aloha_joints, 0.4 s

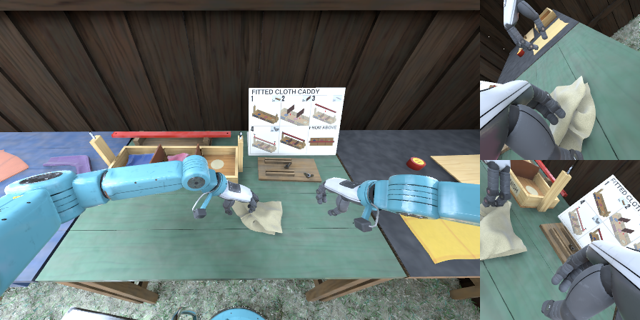R joints 105 61 -123 126 43 -41 59, 444 -210 913, 0 0 -100, 88 48 0, 25, tips 15 27 124, 21 67 125, 4 66 125. L joints 64 38 -81 108 66 -48 -5, 423 48 859, 0 -3 -100, -31 95 -3, 52, tips 15 -13 125, 21 -80 125, 4 -81 125. Torso joints 317. Base. Head 8 45. Camera 145 11 1375, 70 10 -71, 14 -99 0
[1.114, 0.670, -1.412, 1.880, 1.145, -0.838, -0.091, 0.54, 0.015, -0.013, 0.125, 0.021, -0.080, 0.125, 0.004, -0.081, 0.125, 1.832, 1.066, -2.153, 2.191, 0.754, -0.711, 1.026, 0.26, 0.015, 0.027, 0.124, 0.021, 0.067, 0.125, 0.004, 0.066, 0.125, 0.317, 0.000, 0.000, 0.000, 0.137, 0.789]

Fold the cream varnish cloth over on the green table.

[1.168, 0.605, -1.434, 1.777, 1.328, -0.882, -0.345, 0.55, 0.015, -0.013, 0.125, 0.021, -0.081, 0.125, 0.004, -0.081, 0.125, 1.831, 1.065, -2.152, 2.191, 0.753, -0.713, 1.028, 0.26, 0.015, 0.027, 0.124, 0.021, 0.067, 0.125, 0.004, 0.066, 0.125, 0.317, 0.000, 0.000, 0.000, 0.135, 0.789]
